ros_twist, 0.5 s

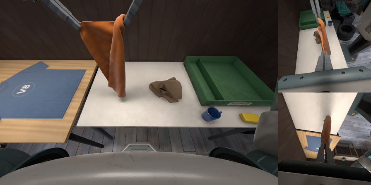R 563 47 507, -7 60 -80, -100 -4 5, 6. L 563 247 493, -4 -62 -79, -100 4 2, 3. Base. Head 0 54. Camera 128 1 641, 58 0 -82, 0 -100 0

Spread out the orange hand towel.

right_twist: {linear: {x: 0.008, y: 0.004, z: -0.008}, angular: {x: -0.05, y: 0.00, z: -0.15}}
right_gripper: {position: 0.005}
left_twist: {linear: {x: 0.005, y: 0.007, z: 0.019}, angular: {x: 0.08, y: -0.04, z: 0.08}}
left_gripper: {position: 0.000}
cmd_vel: {linear: {x: 0.000, y: 0.000}, angular: {z: 0.000}}
head: {pan: 0.00, tilt: 0.00}
